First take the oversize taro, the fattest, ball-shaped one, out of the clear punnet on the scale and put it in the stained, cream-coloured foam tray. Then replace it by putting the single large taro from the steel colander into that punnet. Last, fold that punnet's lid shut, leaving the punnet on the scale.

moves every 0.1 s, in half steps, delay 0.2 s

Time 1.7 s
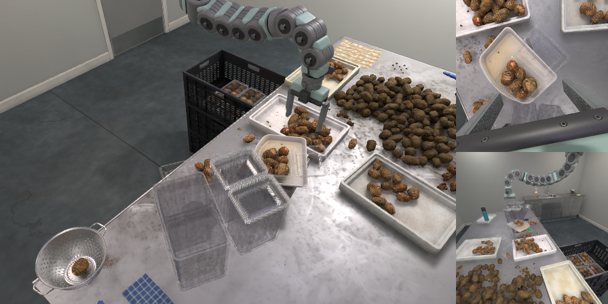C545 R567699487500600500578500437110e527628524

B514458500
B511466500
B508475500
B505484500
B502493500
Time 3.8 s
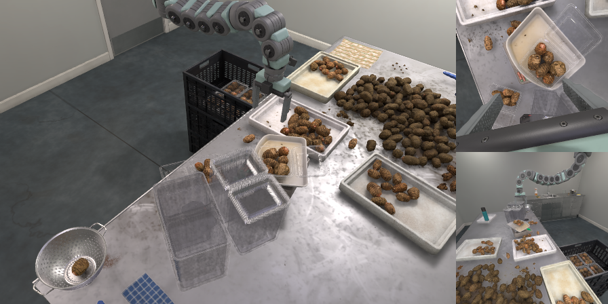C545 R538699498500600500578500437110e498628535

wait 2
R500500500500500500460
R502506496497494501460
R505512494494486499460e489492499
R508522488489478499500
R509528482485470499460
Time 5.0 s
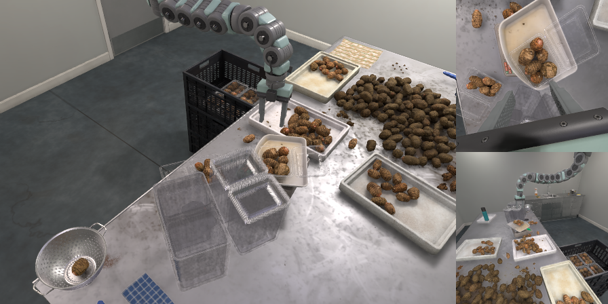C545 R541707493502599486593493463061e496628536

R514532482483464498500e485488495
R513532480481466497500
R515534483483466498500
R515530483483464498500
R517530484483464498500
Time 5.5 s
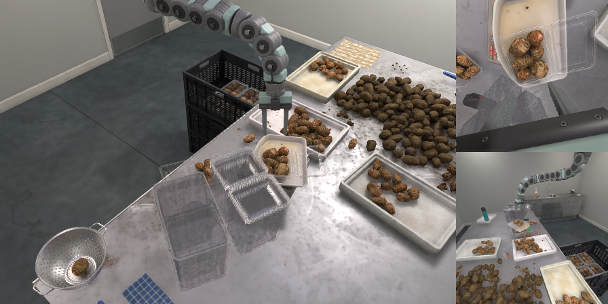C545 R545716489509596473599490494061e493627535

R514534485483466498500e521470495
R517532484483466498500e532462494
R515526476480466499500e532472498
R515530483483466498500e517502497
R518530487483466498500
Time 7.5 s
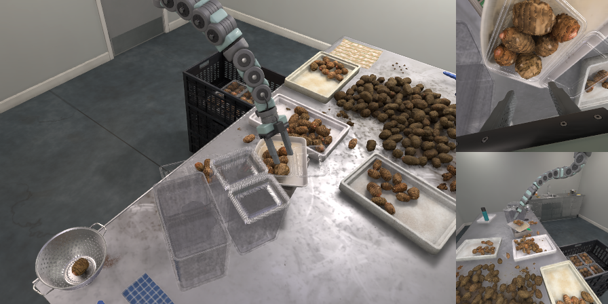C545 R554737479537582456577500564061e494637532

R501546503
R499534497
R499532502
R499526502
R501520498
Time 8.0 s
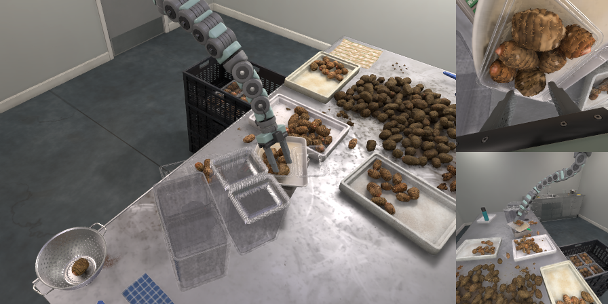C545 R555748479537582456577500564061e494649533

hold
R500508500500500500460
R499508502501498498460
R499506502503498499460
hold
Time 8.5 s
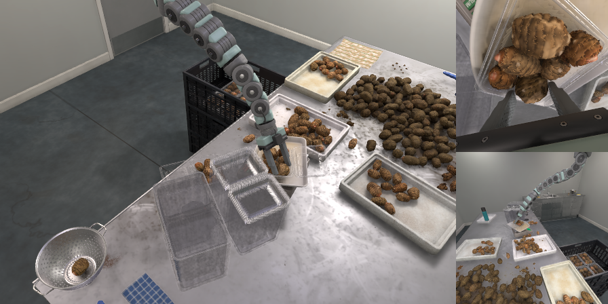C545 R555752479536582455577501564060e494654535

hold
hold
hold
hold
hold
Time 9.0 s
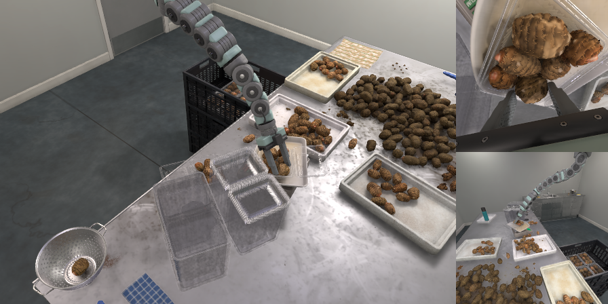C545 R555752479536582455576501565059e494653534

R500494504
R500480504
R502460501501500498500
R502442496e498440490
R499426497
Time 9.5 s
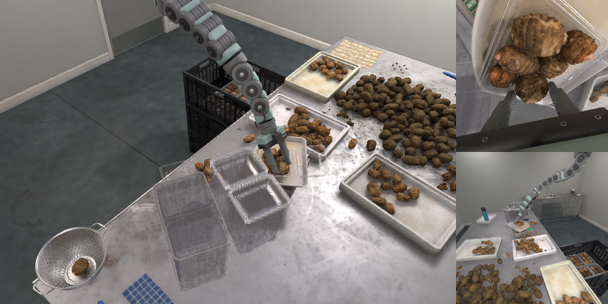C545 R555749479537582456576500565059e494651534

R497420501
R498434499
R497458501
R500478500
hold
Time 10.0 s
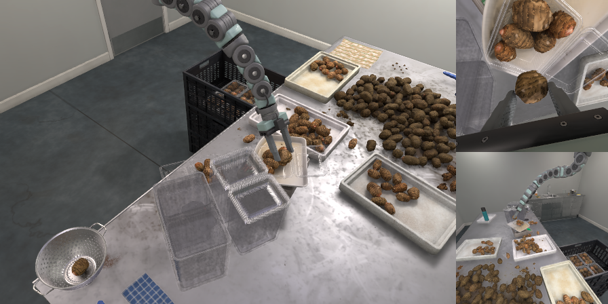C545 R554733479537582456576500565059e494633532

hold
hold
hold
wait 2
B495499504
B487497510
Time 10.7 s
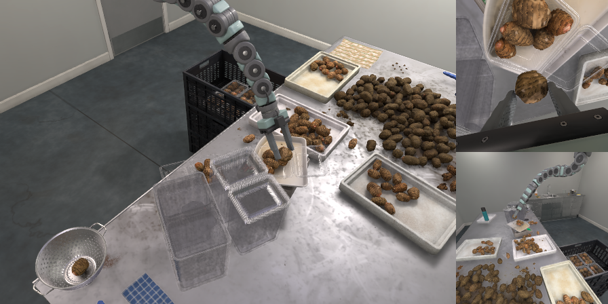C545 R554731479537582456576500565059e495630532

B477494518
B469491525
B461489531
B453487537
B447485542
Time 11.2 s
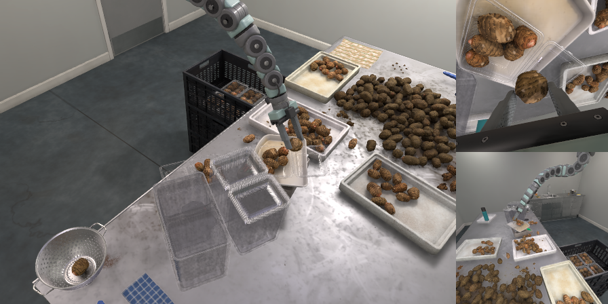C545 R566730492540582458573500568059e504629543

B442483546
B438481550
B435480552
B434480553
B435480553
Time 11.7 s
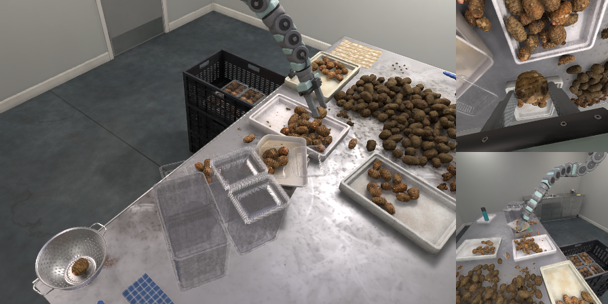C545 R602731548546582466559500581059e529630581

B436480552
B438481550
B441483547
B447484543
B453486538
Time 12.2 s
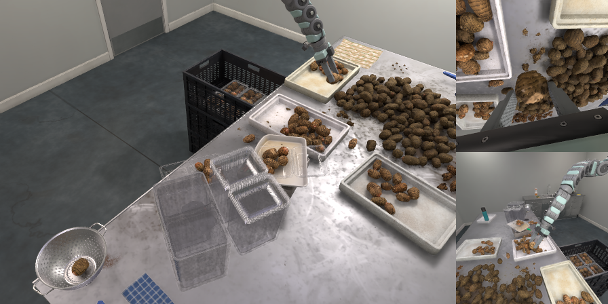C545 R629731614552582476542500591059e551630633

B460489532
B467491526
B476494519
B485496512
hold
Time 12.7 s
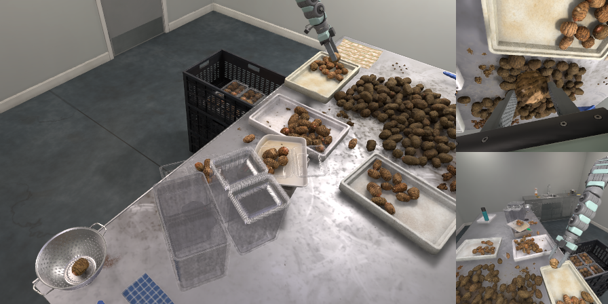C545 R639731658555582482531500595059e560630670

hold
hold
hold
hold
hold
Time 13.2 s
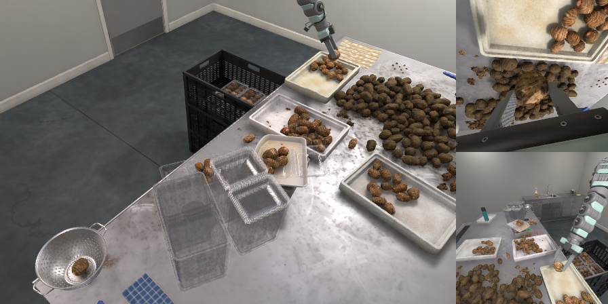C545 R639731663555582483529500596059e561630676

R496510500
R489524502501500502500
R480548505
R474566506502500503500
R462586511503500505500
R461594509501500506500
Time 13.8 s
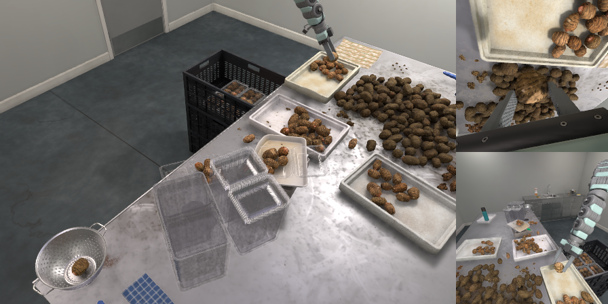C545 R638734663554582484529500596059e559635675

R455602506501500506500
R458598508500500504500
R464584505500500504500
R471570506500498504500e494552510
R485548502e505534509
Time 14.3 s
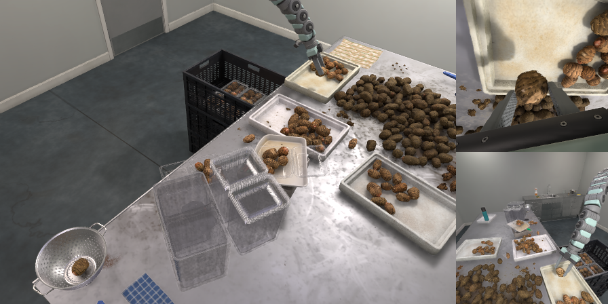C545 R627760665550585485529499596059e552657675

R496534500
R501526502
R502522499500502500517
R501512497
hold
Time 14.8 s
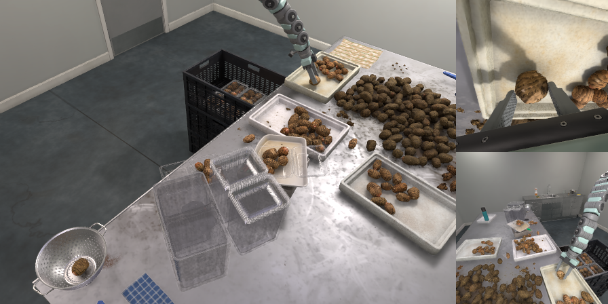C545 R623772666548587486528500596059e552666677

hold
hold
hold
hold
hold
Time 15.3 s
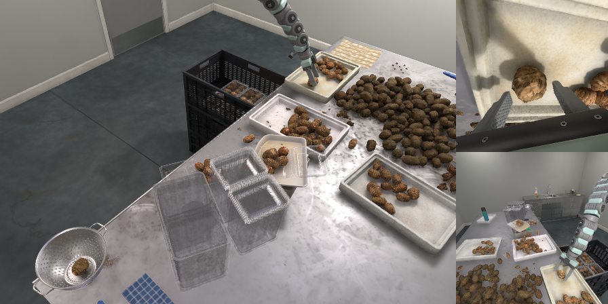C545 R623775666548587486529500596076e553667678

hold
hold
R500488500
R500474500
R494448490
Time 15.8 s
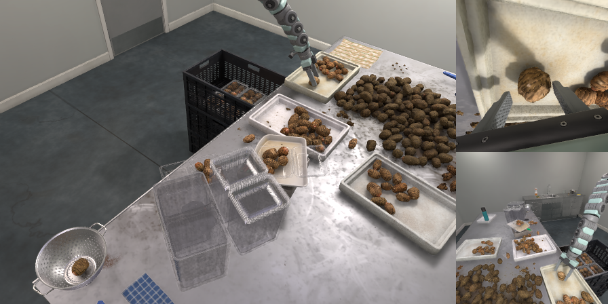C545 R623774666548587486529500596076e553668678

R490430478500504500485
R474432448501508502500
R458450428502512503500
R446470409502516503500
R445480402502518503500e477460441
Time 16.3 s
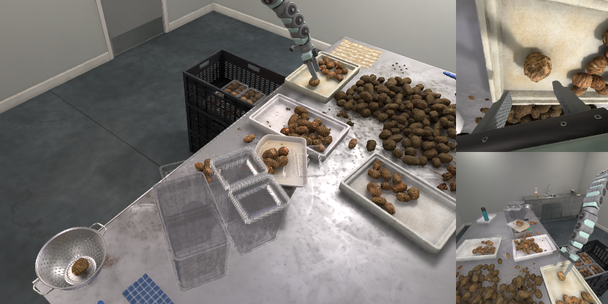C545 R621761661548586484532500595076e548657671

R442488402502518503500e480466442
R440488401500518504500e479468445
R439488399500520504500e481470444
R439490404502518503500e478472446
R432494408502518503500e476474447
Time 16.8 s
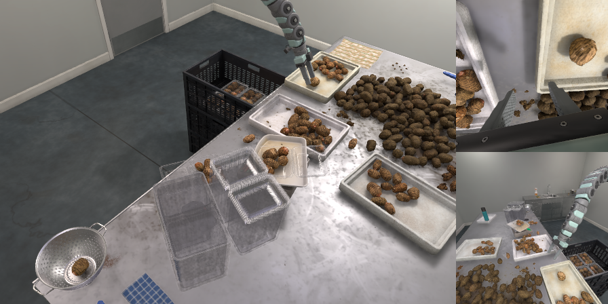C545 R607756637542588478546501589061e541647656

R428492408499518503500e469478451
R430492411499520503500e471480454
R423498415502520503500e465484451
R421496416502518503500e457488451
R413500419500518504500e443496454
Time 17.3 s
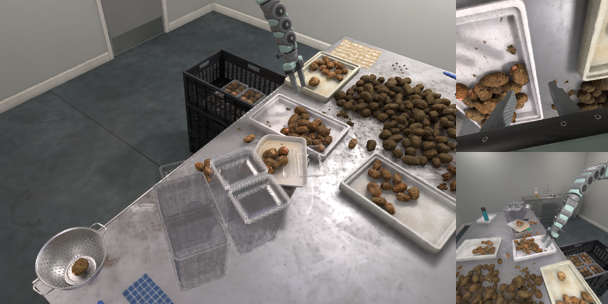C545 R589753613536589472560501580061e534641643

R413500423500518504500e438498457
R411500427502520503500e436500459
R407500429501520502500e442498460
R406498435501518502500e435496464
R404496436502518503500e439494464
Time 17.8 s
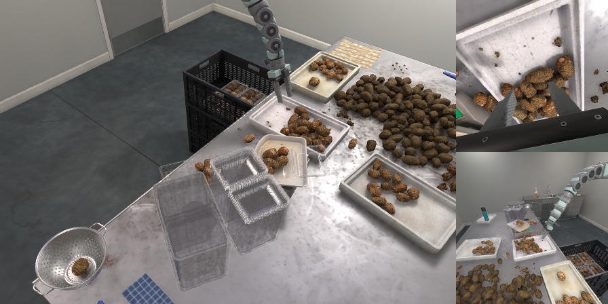C545 R568753592528590467573502569061e520640631

R400498440502520503500e435496468
R402496444501520502500e434498471
R396498449501518502500e429498474
R397494451501518502500e436488475
R395494455502520503500e436494477
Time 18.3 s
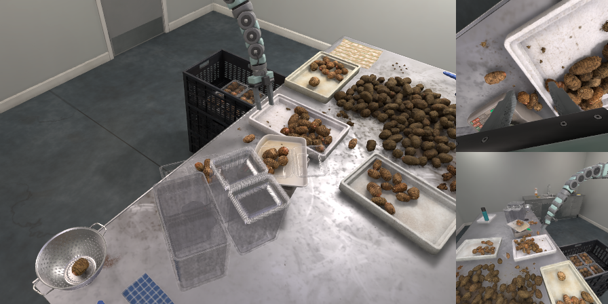C545 R542752576520591464583503555061e504639623

R393494460504520502500e431490480
R389496465503518501500e432486479
R390494467501518502500e434490483
R389492472502520503500e431492489
R387494478504520502500e434492486
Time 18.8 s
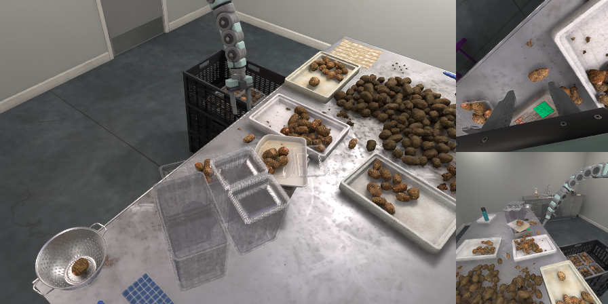C545 R515751565513592463591503541061e486637616

R387494481503518501500e434488486
R386492483503518501500e422494497
R385492489503520501500e422492502
R387492492503520501500e431490497
R389492493502518503500e438488497
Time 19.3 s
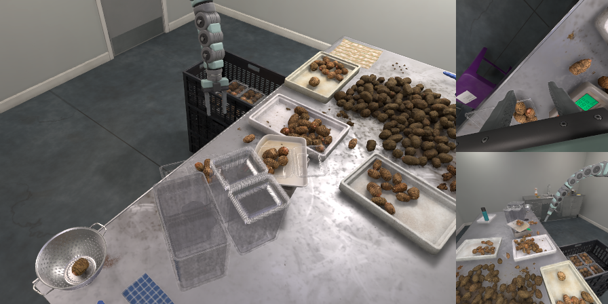C545 R489749559506593464596504526061e468634614

R395494494502518503500e442492497
R409496495503516501500e445494497
R432496496503512501500
R455498498
R481500499500502500500
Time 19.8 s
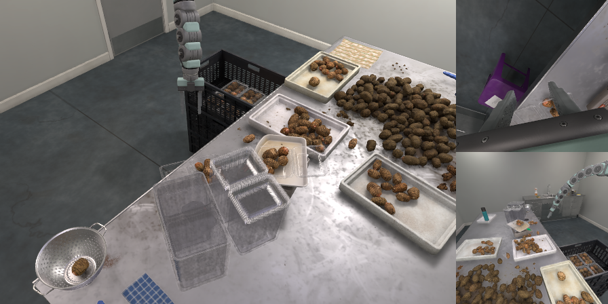C545 R459747557499594465600504509061e452632613

hold
hold
hold
hold
B502501499
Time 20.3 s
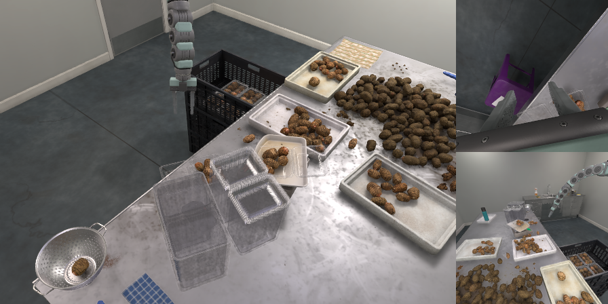C545 R453747557498594466600504506061e448632613

B505503498
B509505496
B514508493
R500498500 B520512491
B525515489
